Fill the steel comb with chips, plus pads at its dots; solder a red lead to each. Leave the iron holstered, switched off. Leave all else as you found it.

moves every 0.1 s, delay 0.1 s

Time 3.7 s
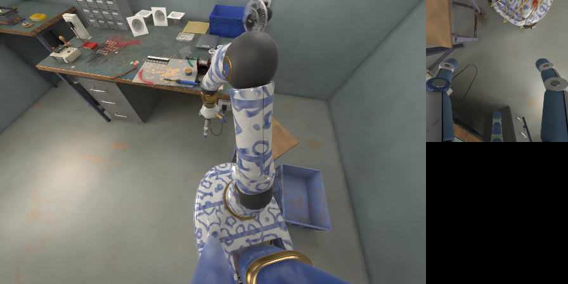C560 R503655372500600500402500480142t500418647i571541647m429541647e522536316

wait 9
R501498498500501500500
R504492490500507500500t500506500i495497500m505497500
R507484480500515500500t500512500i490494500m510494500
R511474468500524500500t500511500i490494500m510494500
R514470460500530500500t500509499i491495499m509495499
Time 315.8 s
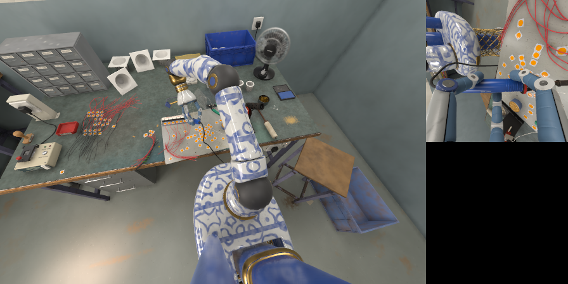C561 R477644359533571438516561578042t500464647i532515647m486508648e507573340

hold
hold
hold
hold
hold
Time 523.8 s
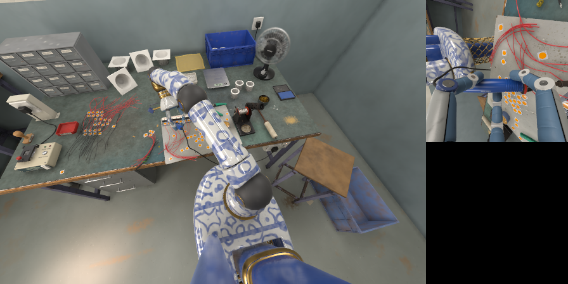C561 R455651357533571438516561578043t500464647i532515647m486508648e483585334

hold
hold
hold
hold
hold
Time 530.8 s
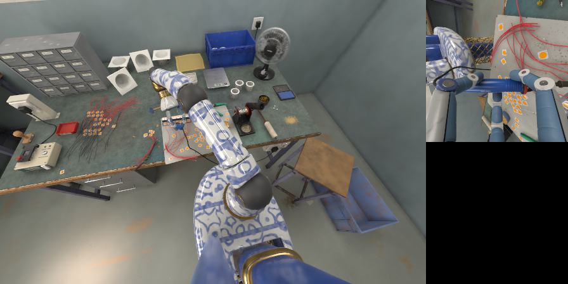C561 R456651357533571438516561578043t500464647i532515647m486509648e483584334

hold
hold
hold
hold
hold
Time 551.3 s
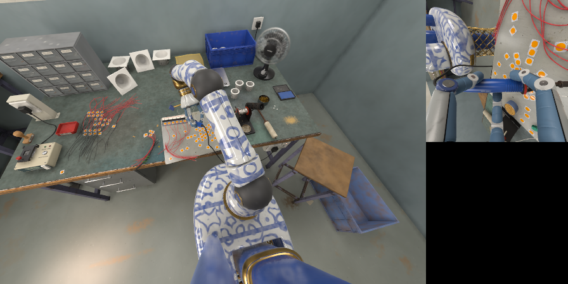C561 R479651361533571438516561578043t500464647i532515647m486509648e495573335

hold
hold
hold
hold
hold
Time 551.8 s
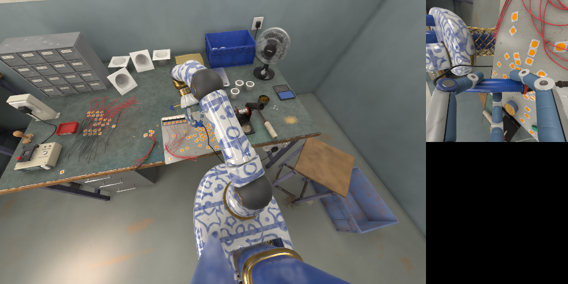C561 R479651361533571438516561578043t500464647i532515647m486509648e495573335

hold
hold
hold
hold
hold
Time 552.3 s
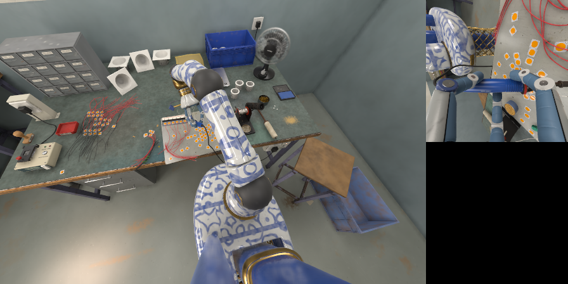C561 R479651361533571438516561578043t500464647i532515647m486509648e495573335

hold
hold
hold
R500499500
R499498500
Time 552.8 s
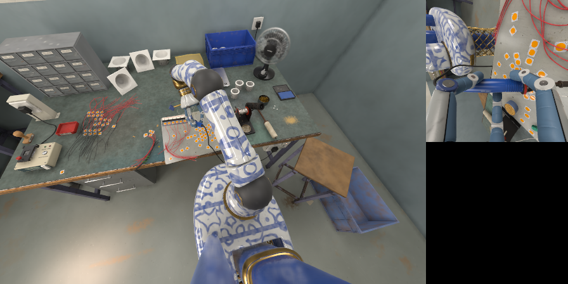C561 R479651361533571438516561578043t500464647i532515647m486509648e495573335

R499496500
R500496500
R504496500
R508497499
hold
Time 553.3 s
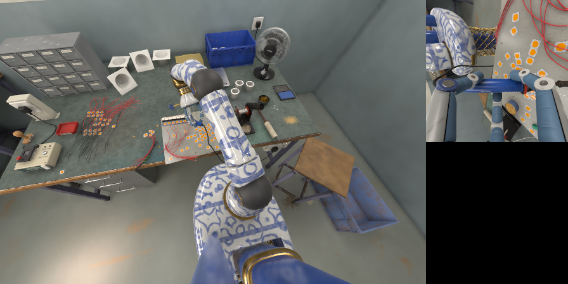C561 R479650361533571437517561578043t500464647i532515647m486509648e495572335

hold
R500500500
hold
hold
hold
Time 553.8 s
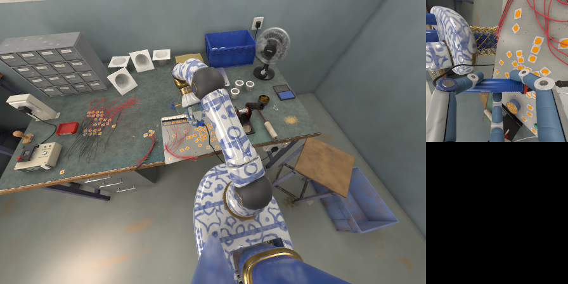C561 R481649360533571437517561578043t500464647i532515647m486509648e496571335

hold
hold
hold
R496500500
R493500500
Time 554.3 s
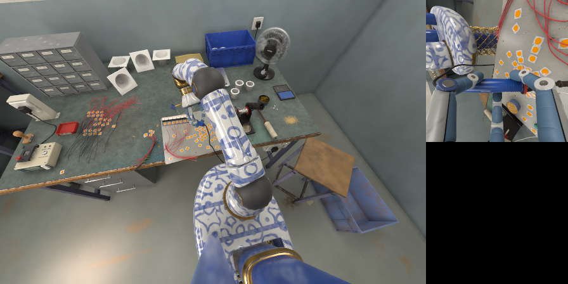C561 R481649360533571437517561578043t500464647i532515647m486509648e496571335

hold
R499501500
hold
R500500500
hold
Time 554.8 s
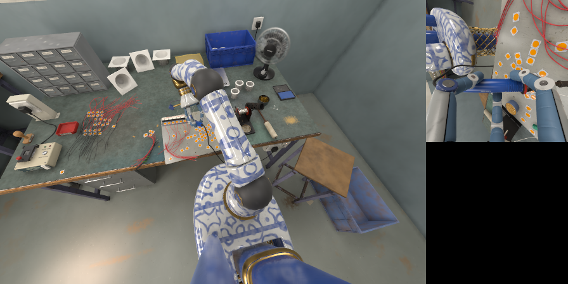C561 R479650360533571437517561578043t500464647i532515647m486509648e495572335

hold
hold
hold
hold
R500500500
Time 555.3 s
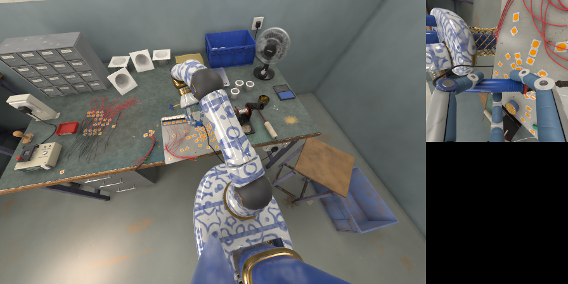C561 R479650360533571437517561578043t500464647i532515647m486509648e495572335

R501501501
hold
hold
hold
hold
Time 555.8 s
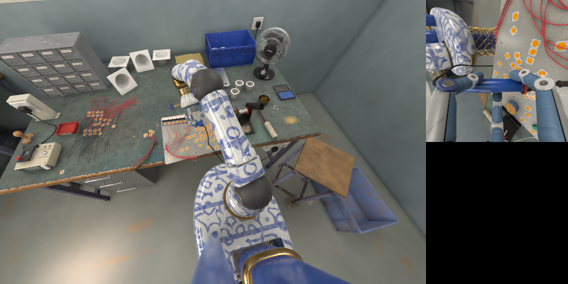C561 R479650361533571437517561577043t500464647i532515647m486509648e495573335

R500500500
hold
hold
hold
R500501499
